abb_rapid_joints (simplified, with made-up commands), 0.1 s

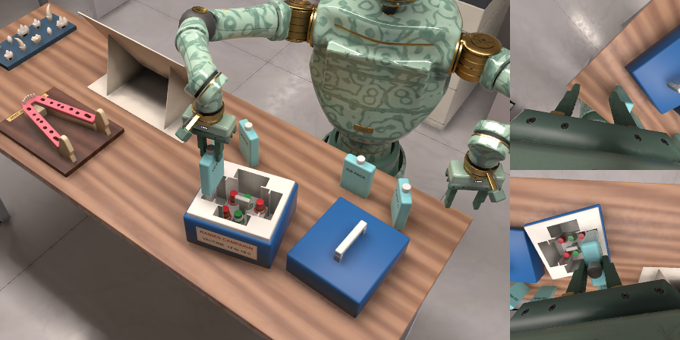R joints 125 42 -99 76 -120 124 -7, 591 -299 249, 0 -1 -100, -4 -100 1, 28. L joints 103 57 -74 111 143 -131 -63, 485 280 184, -1 0 -100, 27 -96 0, 54. Torso joints 218. Base. Camera 1401 95 1215, -62 -22 -75, -34 94 0
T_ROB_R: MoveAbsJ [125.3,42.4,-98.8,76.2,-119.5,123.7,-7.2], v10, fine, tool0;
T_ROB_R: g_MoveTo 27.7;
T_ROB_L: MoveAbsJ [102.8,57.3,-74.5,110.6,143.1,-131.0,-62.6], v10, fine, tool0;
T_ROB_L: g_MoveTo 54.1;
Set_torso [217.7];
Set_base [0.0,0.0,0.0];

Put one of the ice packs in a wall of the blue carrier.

T_ROB_R: MoveAbsJ [125.1,42.7,-98.7,76.2,-119.2,123.7,-7.4], v20, fine, tool0;
T_ROB_R: g_MoveTo 17.8;
